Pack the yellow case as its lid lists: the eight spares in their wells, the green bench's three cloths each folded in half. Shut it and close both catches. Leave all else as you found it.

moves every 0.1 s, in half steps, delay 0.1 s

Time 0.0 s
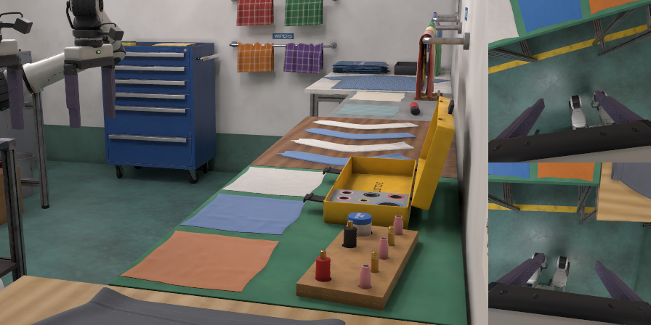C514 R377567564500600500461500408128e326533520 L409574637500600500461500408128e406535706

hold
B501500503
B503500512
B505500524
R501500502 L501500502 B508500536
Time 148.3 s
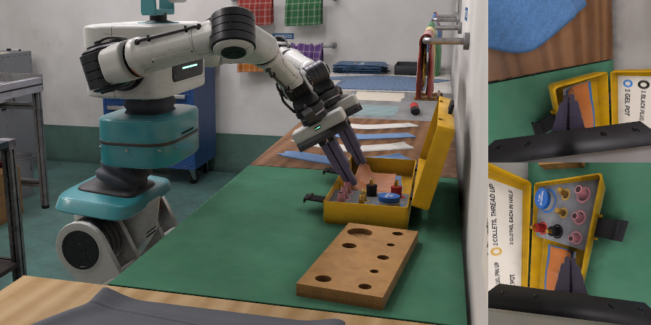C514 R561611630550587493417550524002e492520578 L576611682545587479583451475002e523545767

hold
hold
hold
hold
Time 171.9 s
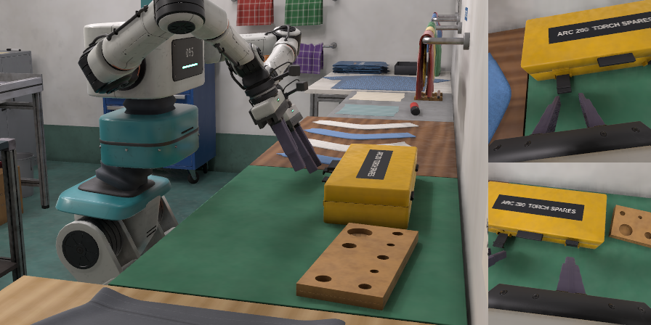C514 R529597615544590497476509403000e469507555 L545615677549586486472500404046e529536757

L499518511
L500510506501500502492
hold
L500498500500500500492
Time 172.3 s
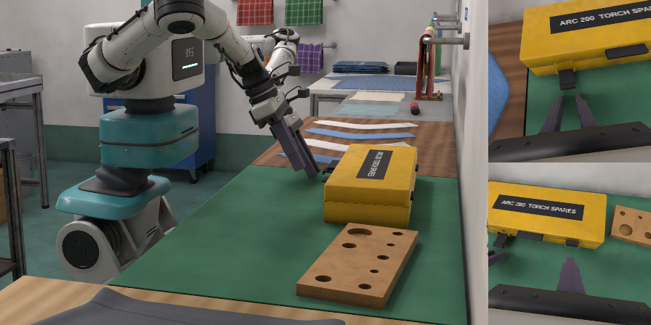C514 R529597615544590497476509403000e469507555 L545618679548587486472501404030e528538758

L500498500
L500500500500500500492
hold
L500500500500500500494
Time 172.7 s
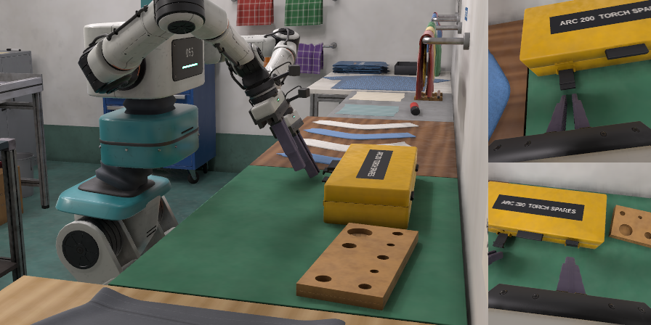C514 R529597615544590497476509403000e469507555 L545618679548587486472500404014e528538758

hold
L500500500500500500497
hold
L503502497
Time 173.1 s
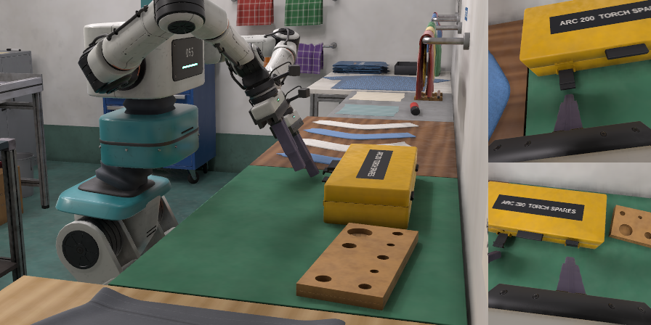C514 R529597615544590497476509403000e469507555 L545618679548587486472500404000e528538759

L506504498499498498500
L509506498e502498496
L509506498
L509502498
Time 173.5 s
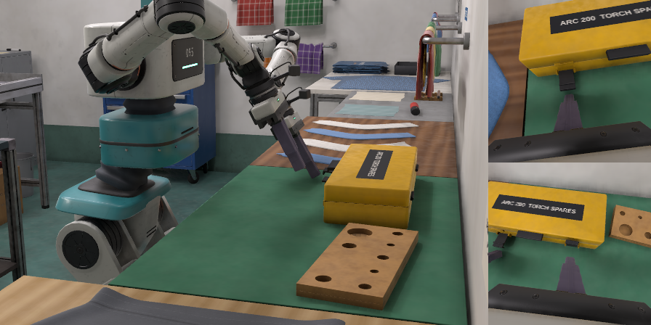C514 R529597615544590497476509403000e469507555 L546619678548586486472500404000e529537758

L509502498
L509500498
L506500498
L506500498
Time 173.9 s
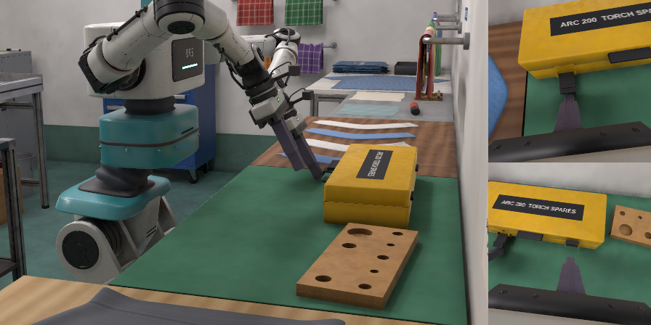C514 R529597615544590497476509403000e469507555 L548619678548586486473500404000e529537757

hold
hold
L502498499500502500500
L502496499
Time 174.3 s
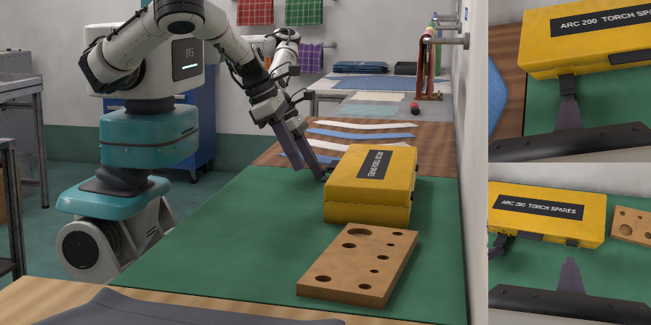C514 R529597615544590497476509403000e469507555 L548619678548587486472500404000e529537757

L503492500
L504486499
L507482499
L509480498
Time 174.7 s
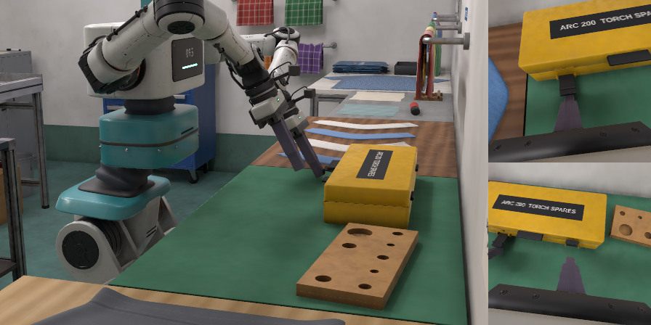C514 R529597615544590497476509403000e469507555 L548617678548587486472500404000e528536758

L509480498
L510480496
L513478497
L516478497
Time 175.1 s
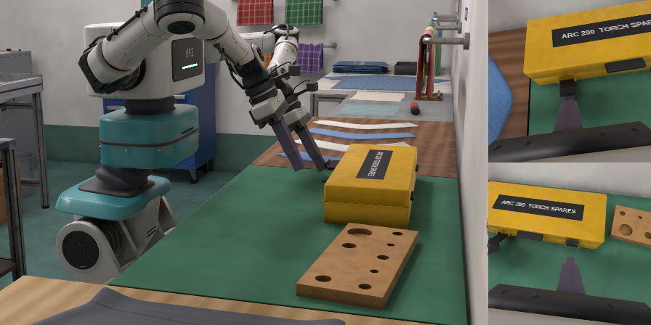C514 R529597615544590497476509403000e469507555 L551612677548587486472500404000e528533758

L517482495498500501500
L519484494
L519488494
L519490494
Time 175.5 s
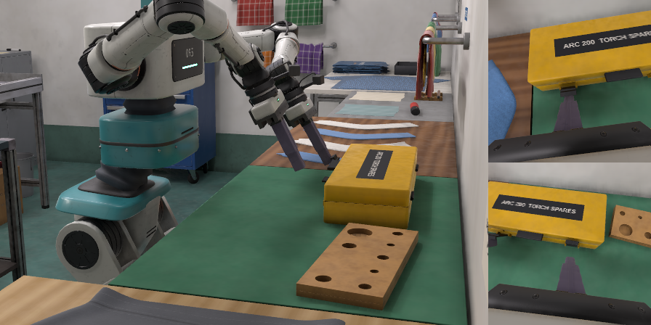C514 R529597615544590497476509403000e469507555 L554608676548587485472499404000e528532759

L517492495
L514494495
L510496496
L509496498
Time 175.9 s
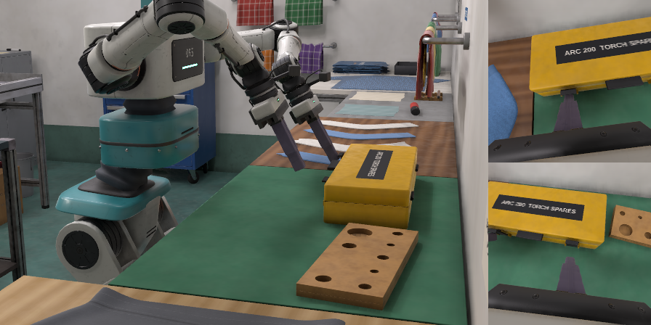C514 R529597615544590497476509403000e469507555 L558607675548587485472499404000e528531758

L509498498
L506498498
hold
hold
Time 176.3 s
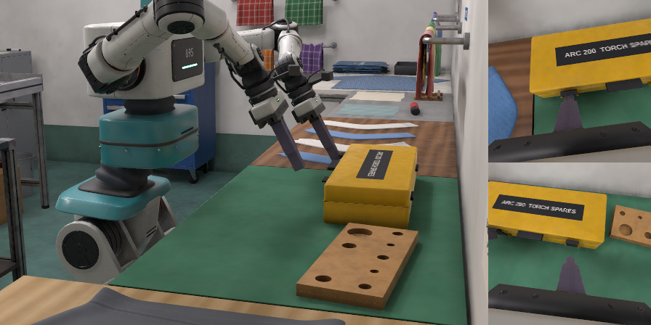C514 R529597615544590497476509403000e469507555 L558607675547587486472499404000e528531758

hold
L503498500500500497500
L496500501
L488500505500500497500
L480500507500500497500
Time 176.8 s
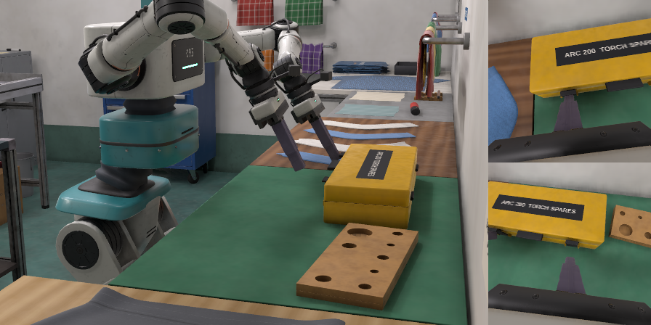C514 R529597615544590497476509403000e469507555 L557607675548586486471500404000e528531758

L474496510
L471490509e495488507
L476488506
L483492505
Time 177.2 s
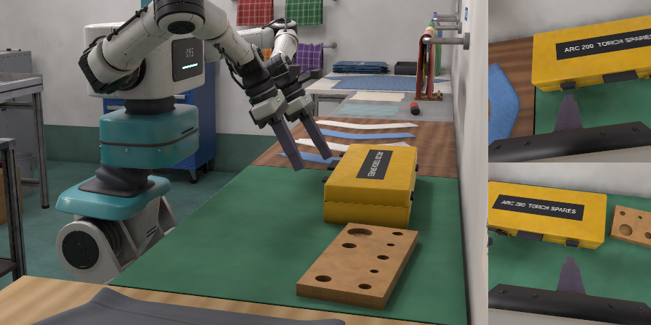C514 R529597615544590497476509403000e469507555 L552605677549586485471500404000e527529759

hold
hold
hold
R492492497498502501540 L490488504501500502540
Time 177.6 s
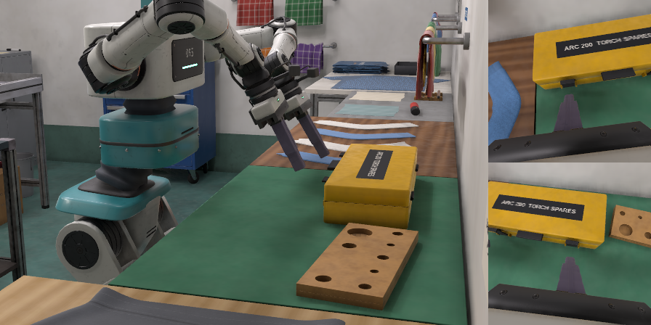C514 R529597615544590497476509403000e469507555 L551604677549586486472500404000e527529760

R482484492497502500540 L481476509501500504540
R471474488496502501540e476478494 L474462515501500504540
R464470486494502502540e472472495 L466454519502500506540
R461468483494502502540 L463450519501500507540
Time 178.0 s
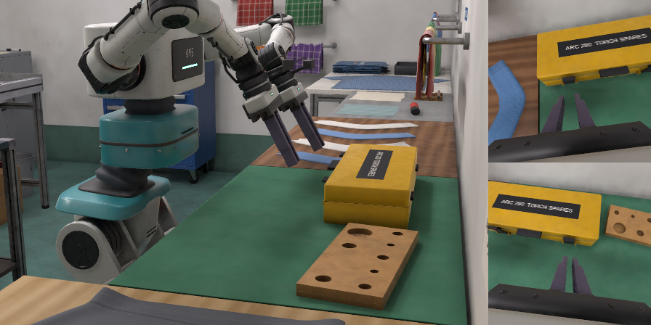C514 R523592613543590494474506404034e464503554 L545597680546588486471500404044e525525763

R461468483494504502540 L465452520501500507540
R460466485494504502540 L465452520502500506540
R463468485495502504540 L466452519502498506540
R471476488495502504536 L472462514502500506524
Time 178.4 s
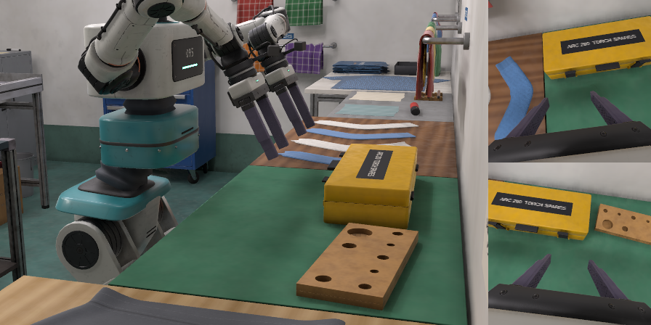C514 R515585609542590490472502404113e457499551 L537586685542590487472500404124e520520767

R482486492 L482476510
R492492497 L492490507
R497498500498500501500
R500500500
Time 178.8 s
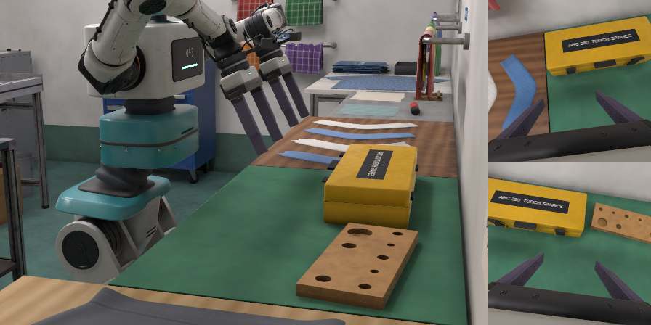C514 R512583608541591488472500404128e455498551 L535583686541590488471500404128e519519768

hold
hold
hold
hold
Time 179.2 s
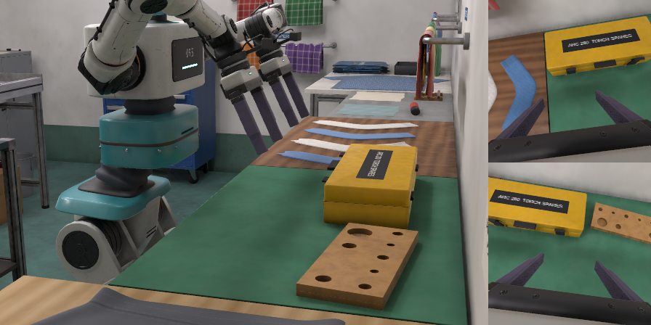C514 R512583608541591488472500404128e455498551 L535583686541591488471500404128e519519768

hold
hold
hold
hold
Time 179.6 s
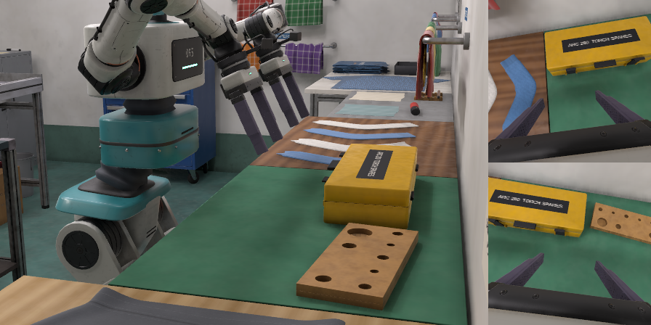C514 R512583608541591488472500404128e455498551 L535583686541591488471500404128e519519768

hold
hold
hold
hold
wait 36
done
